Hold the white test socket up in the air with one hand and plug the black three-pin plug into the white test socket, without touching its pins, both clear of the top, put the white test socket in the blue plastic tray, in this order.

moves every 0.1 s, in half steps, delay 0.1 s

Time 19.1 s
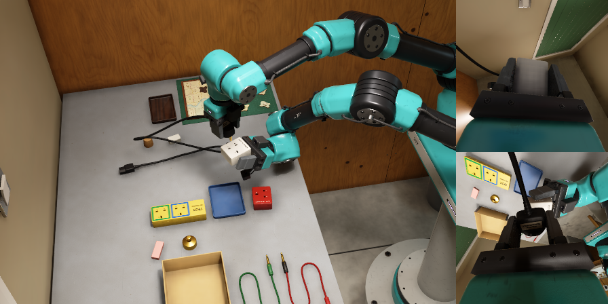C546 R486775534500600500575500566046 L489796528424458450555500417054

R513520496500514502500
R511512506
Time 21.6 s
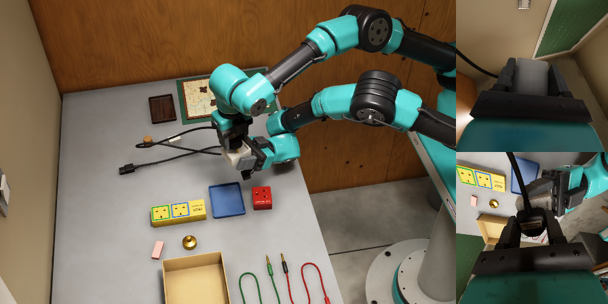C546 R490783531501600500585500553046 L489797528424459450555501417054

R500488498506500503500
R500488500509500506500
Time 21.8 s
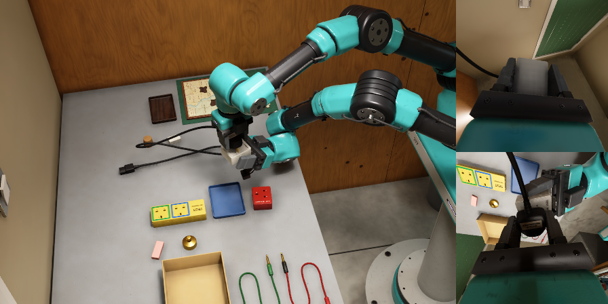C546 R490782531500600501585499553046 L489796528424458450555500417054

R500494500509498506500
R500498502509498506500
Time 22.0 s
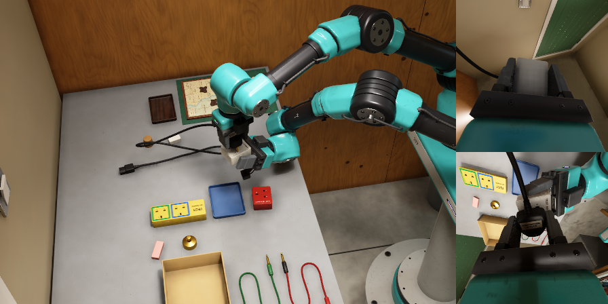C546 R490781531499600503585499553046 L489796528424458450555500417054

hold
R500498500502500502500
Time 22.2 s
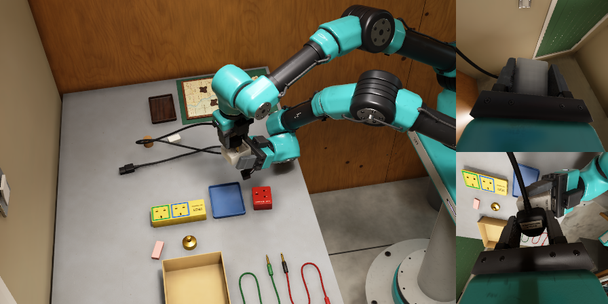C546 R490781531497600507584499554046 L489796528424458450555500417054

hold
hold
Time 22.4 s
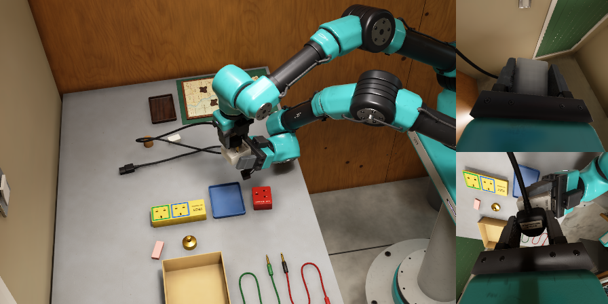C546 R490781531496600507584499554046 L489796528424458450555500417054

R500500500
hold
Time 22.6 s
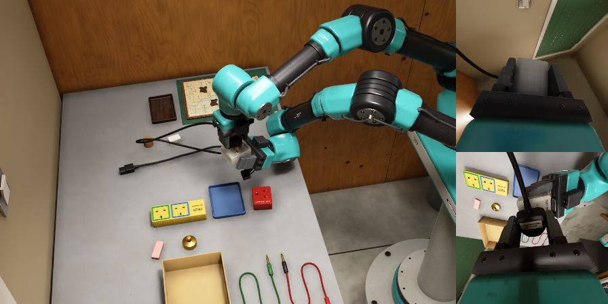C546 R490781531496600507584499554046 L489796528424458450555500417054

hold
hold
R500500500504500503500
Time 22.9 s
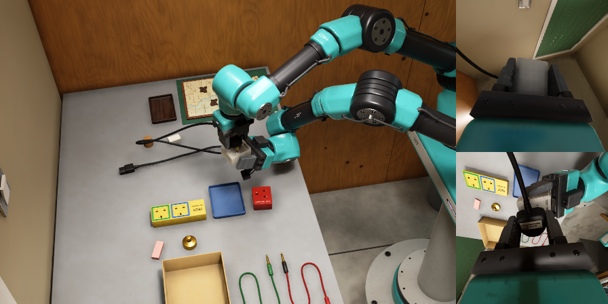C546 R490781531496600507584499554046 L489796528424458450555500417054

R500502500
R502504500504500503500
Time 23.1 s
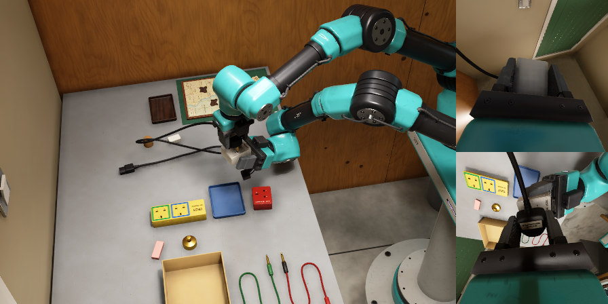C546 R490781531495599509584499554046 L489796528424458450555500417054

R502508500
R500508498
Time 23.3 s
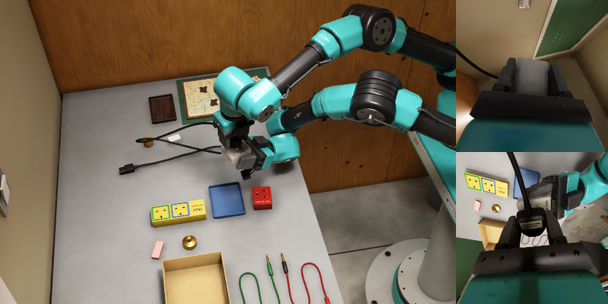C546 R491782531495599510584499554046 L489796528424458450555500417054

R500510500
R500510500
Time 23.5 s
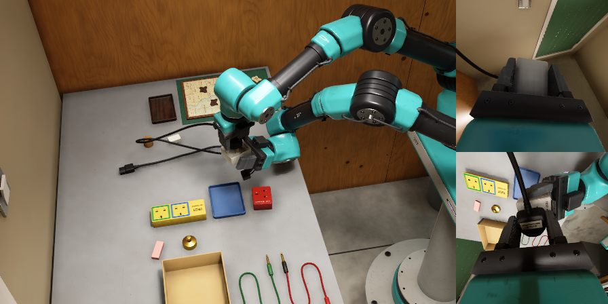C546 R490782531495599510584499554046 L489796528424458450555500417054

R500510500
R500508498
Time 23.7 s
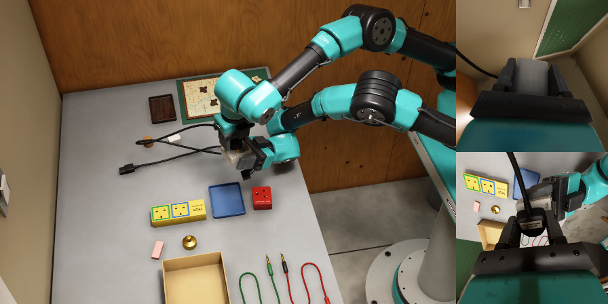C546 R490783531495599510584499554046 L489796528424458450555500417054

R500506500
hold
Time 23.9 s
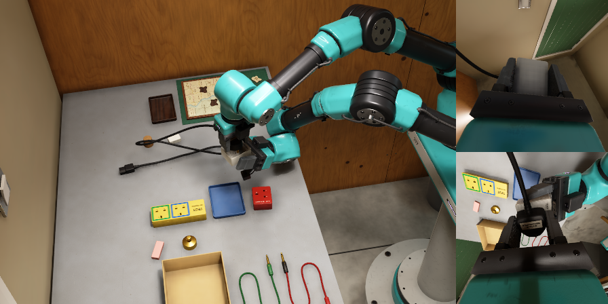C546 R491784531495599510584499554046 L489796528424458450555500417054

hold
hold
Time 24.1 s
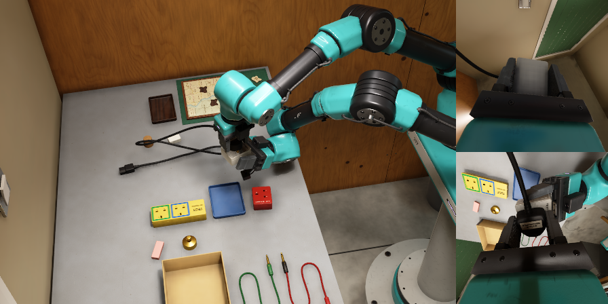C546 R490784531495599510584499554046 L489796528424458450555500417054

R500506498 L500496500
R500510498 L500492500
R500514500 L500488500
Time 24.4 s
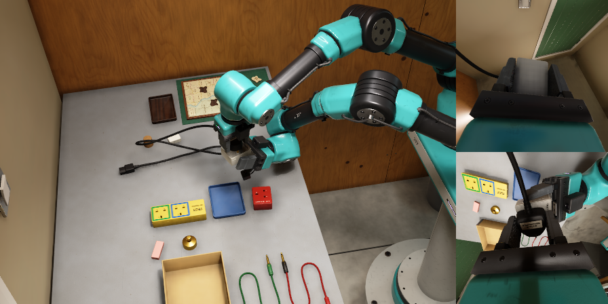C546 R490784531495599510584499554046 L489796528424458450555500417054

R502518500 L500486502498500502500
R502522500 L498484502497500504500
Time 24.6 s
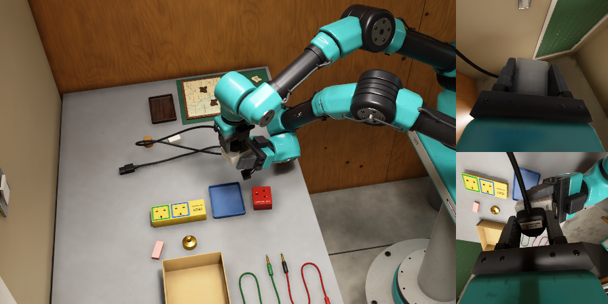C546 R491785531494599510584499554046 L489796528424459450555500417054

R502524500 L498482500
R502528500 L498478500497500504500
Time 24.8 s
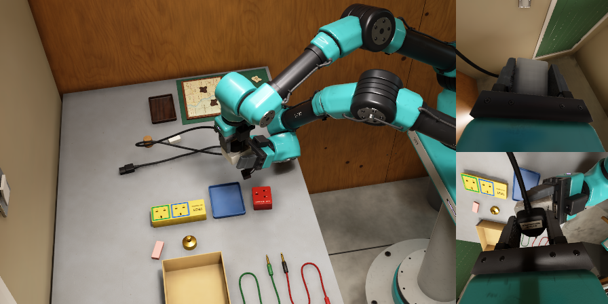C546 R491786531494599510584500554046 L489795528424458450555500417054

R504532501 L498476500497500506500
R502534500 L496478499
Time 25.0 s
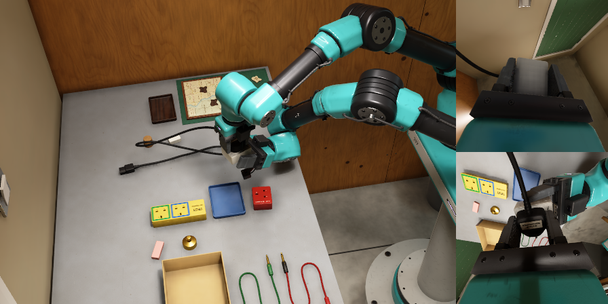C546 R491786531494599510584500554046 L490795528424458450555500417054

R502534498 L496476499
R502536498 L494474499497500504500
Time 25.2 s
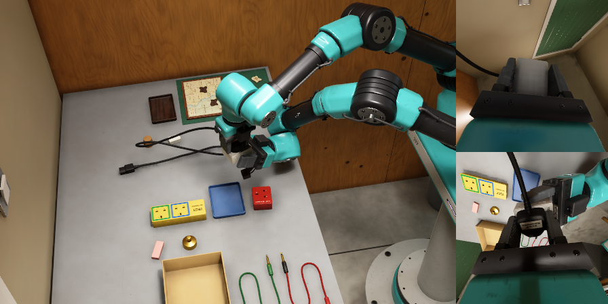C546 R491786531494599510584500554046 L490795528425457450555500417054

L494476499
R502530498 L494482499
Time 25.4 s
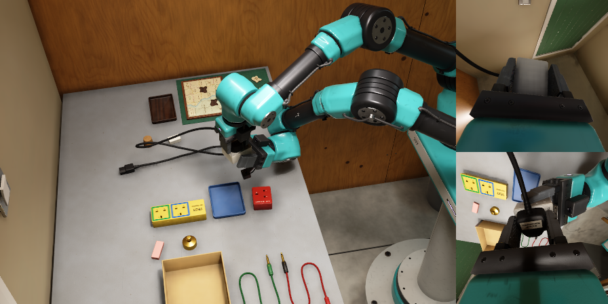C546 R491786531494599510584500554046 L490794528425457450555499417055

R500522498 L496486499502502500500
R500512498 L496494499
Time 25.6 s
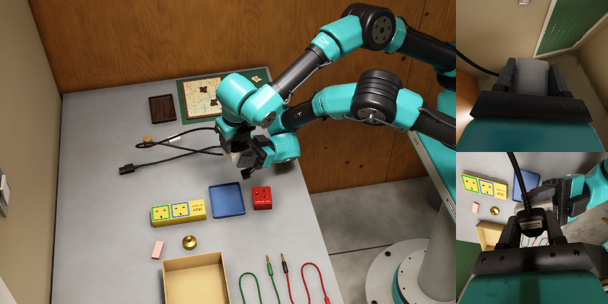C546 R491786531493599510584500554046 L490794528425456451555499417055

R498506498 L496502499502500498500
R498500498 L496506499502500498500
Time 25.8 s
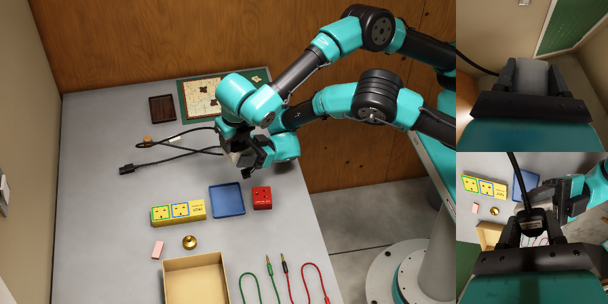C546 R491786531494599511585499553046 L490794528425457451555499417054

R500496498 L498508500
L500510500
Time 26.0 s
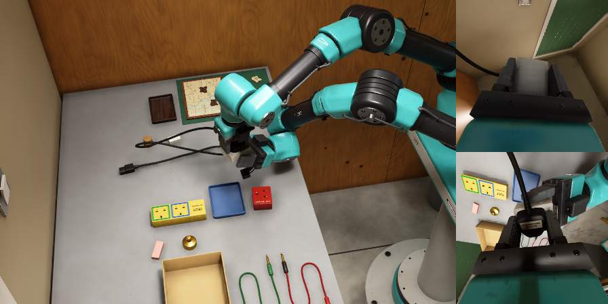C546 R490786531494599511584499554046 L489794528425457450555500417054

hold
R500496498
hold
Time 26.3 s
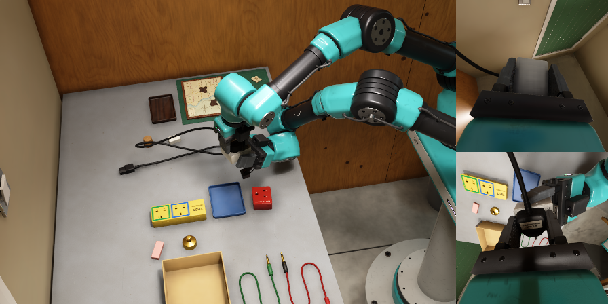C546 R490786531494599511584499554046 L489794528425457450555500417054

L500500500500500500500
hold
hold
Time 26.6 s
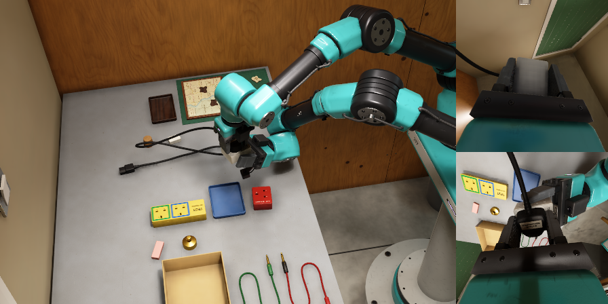C546 R490786531494599511584499554046 L489794528425457450555500417054

hold
L500504500500500500523
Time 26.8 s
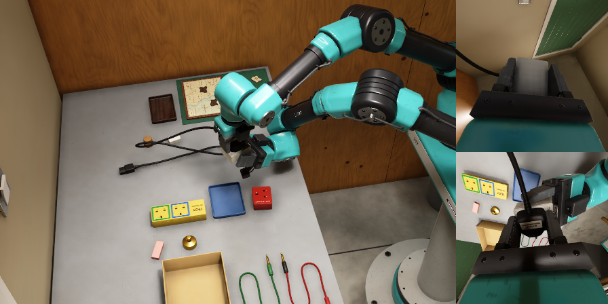C546 R490785531494599511584499554046 L489794528425457450555500417054

R500502500500500500500 L502506502
R500502500 L511514508503500496500
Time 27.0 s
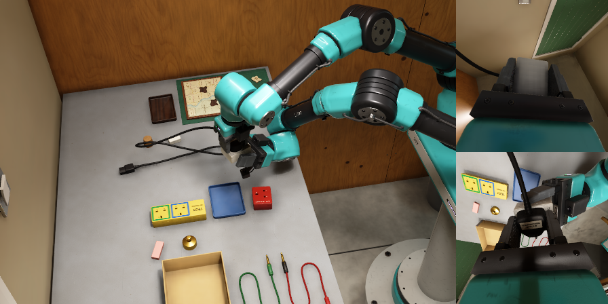C546 R490786531494599510584499554046 L489794528425457450555500417057

L524524516
L544526529
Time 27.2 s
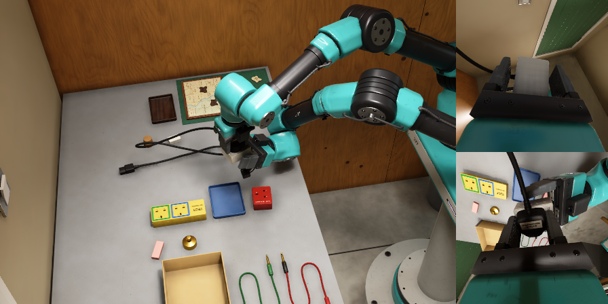C546 R491786531494599510584499554046 L490795529425458450555500417075

L559528538
L560522530
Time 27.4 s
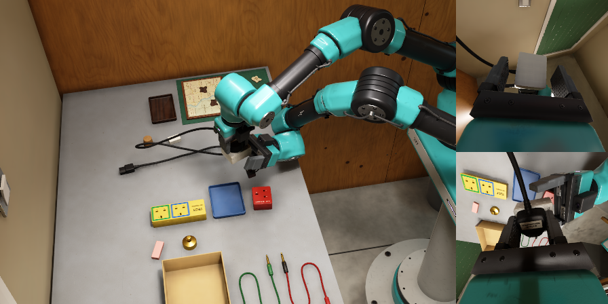C546 R490786531494599510584499554046 L495797532424458450555500417077

R500500500 L552516506502500498500
R498506500500496500500 L548506463505500493500
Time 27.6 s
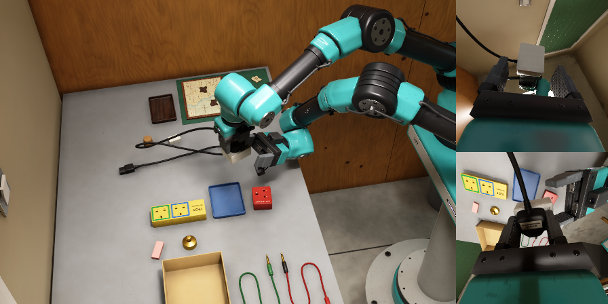C546 R490786531494599510584499554046 L501800535424458450555500417077

R496518497500488500500 L549500423506500489500
R491542494502474500500 L550496399508500487500
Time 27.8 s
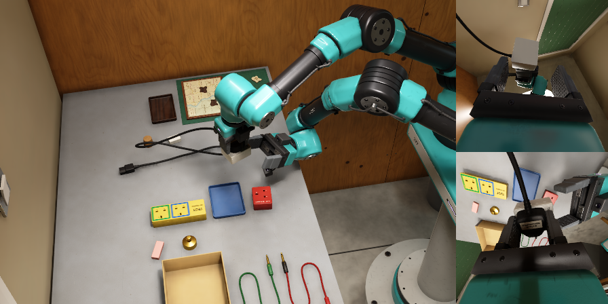C546 R490786531494599510584499555046 L507801532423461450555500416077

R487564494502460500500 L553496393508500487500
R485578494500452500500 L556496391508498487500
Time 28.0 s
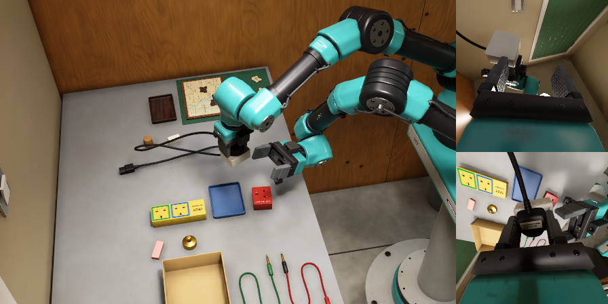C546 R489790530493599510578499562046 L512800522421466449554500416077

R483582491498450500500 L555494393510498487500
R483584491498448500500 L553494393510500487500
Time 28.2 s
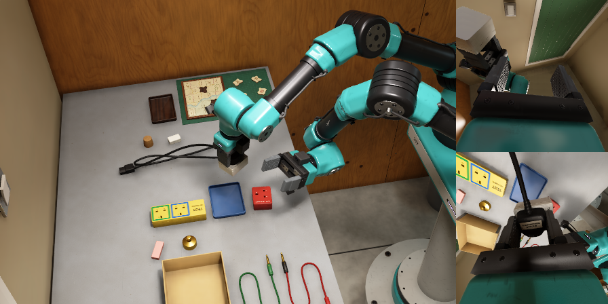C546 R488799530492599509566499575046 L518800510420472448555499416077

R483584491500448500500 L550496399508500487500
R485580494500452502500 L537498429506498491500
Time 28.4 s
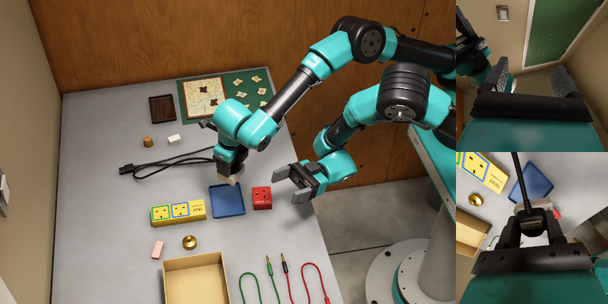C546 R486809529490599506550500587046 L524799498418478447554500416077

R487580492500458500500 L523498457503498494500
R491574494500472500500 L509498481
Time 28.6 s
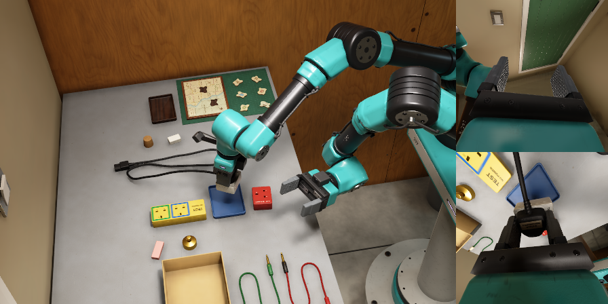C546 R484818528489599504533500595046 L528799490418482446555499416077

R494566497500486500500
R500550500 L500500500
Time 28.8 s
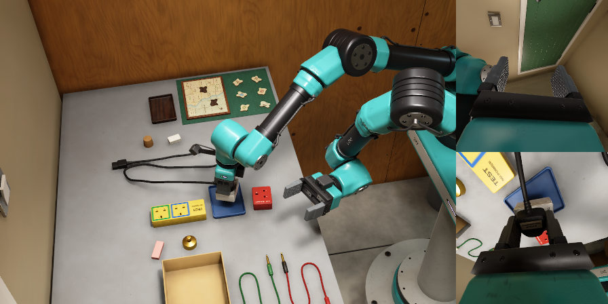C546 R483826527489599503521500598046 L530799487417483446555499416077

R500534500500498502500
R500518500
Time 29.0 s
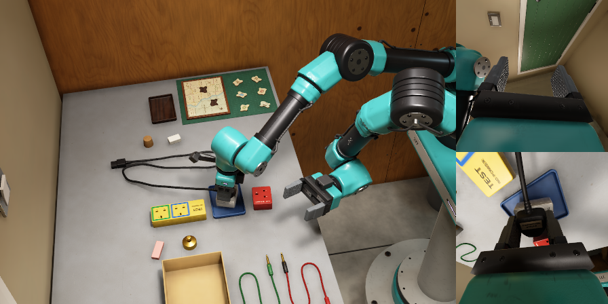C546 R483832527489599503519500598046 L530799487418483446555499416077

R500510500
hold
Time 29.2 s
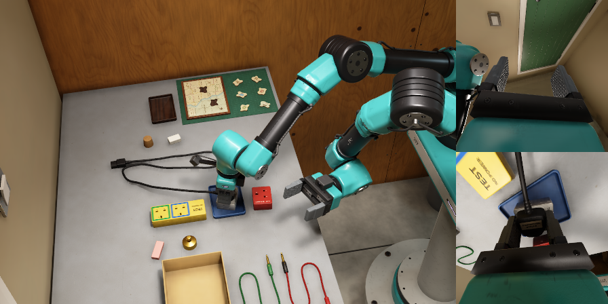C546 R483834527488599502519500598046 L530799487418483446555499416077

hold
R500500500
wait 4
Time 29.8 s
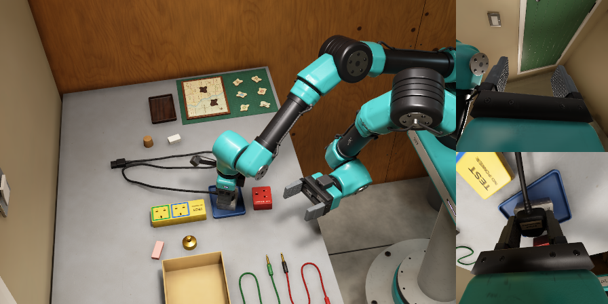C546 R483834527488599502519500598046 L530799487418483446555499417077

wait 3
R500500500500500500526
hold
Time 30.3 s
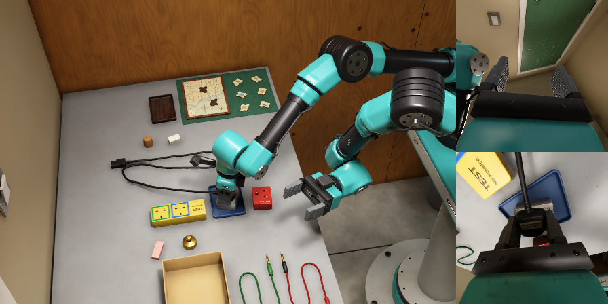C546 R483834527488599502519500598047 L530799487418483446555499417077

hold
hold
